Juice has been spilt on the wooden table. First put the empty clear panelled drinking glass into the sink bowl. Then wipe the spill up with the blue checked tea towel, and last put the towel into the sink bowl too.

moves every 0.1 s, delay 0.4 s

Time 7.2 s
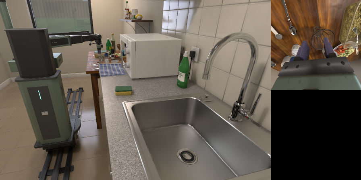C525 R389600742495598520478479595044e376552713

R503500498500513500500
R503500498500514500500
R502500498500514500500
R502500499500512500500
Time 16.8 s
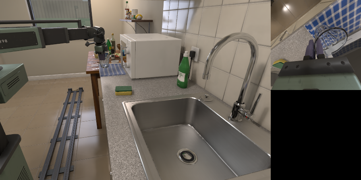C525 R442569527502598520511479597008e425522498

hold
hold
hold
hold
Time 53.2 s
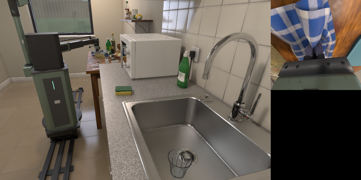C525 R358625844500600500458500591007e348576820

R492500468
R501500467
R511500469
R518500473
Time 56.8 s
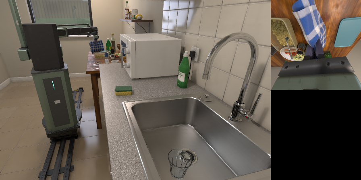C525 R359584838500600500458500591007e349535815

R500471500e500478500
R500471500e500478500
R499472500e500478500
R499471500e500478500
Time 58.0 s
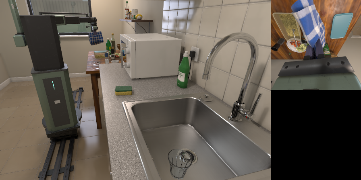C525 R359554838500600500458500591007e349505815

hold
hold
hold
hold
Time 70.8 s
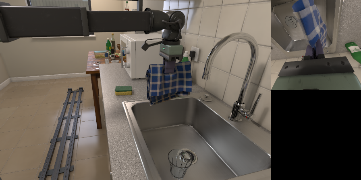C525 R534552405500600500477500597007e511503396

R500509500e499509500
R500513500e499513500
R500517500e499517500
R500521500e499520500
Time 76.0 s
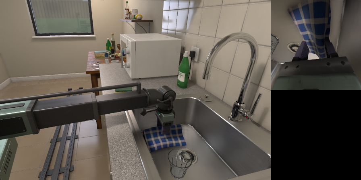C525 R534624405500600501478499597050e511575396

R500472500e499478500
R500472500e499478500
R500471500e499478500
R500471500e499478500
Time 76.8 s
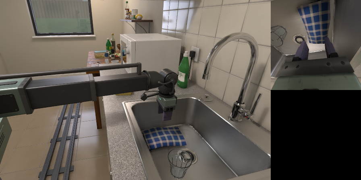C525 R534604405500600501478499597050e511555396

R500479500e499479500
R500487500e499487500
hold
hold
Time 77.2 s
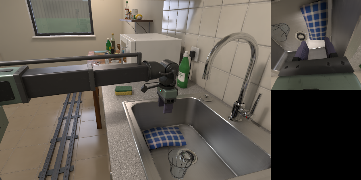C525 R534594405500600501478499597050e511545396

hold
hold
hold
hold
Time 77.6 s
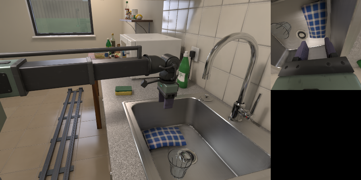C525 R534591405500600501478499597050e511542396

hold
hold
hold
hold
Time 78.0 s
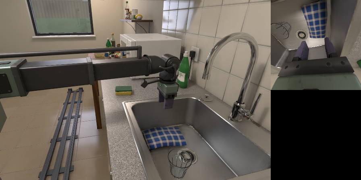C525 R534591405500600501478499597050e511542396

hold
hold
hold
hold
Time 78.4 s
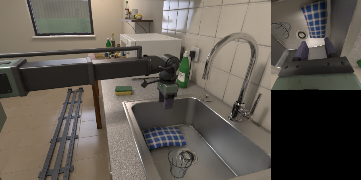C525 R534591405500600501478499597050e511542396

hold
hold
hold
hold
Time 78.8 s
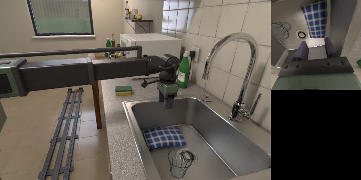C525 R534591405500600501478499597050e511542396

done
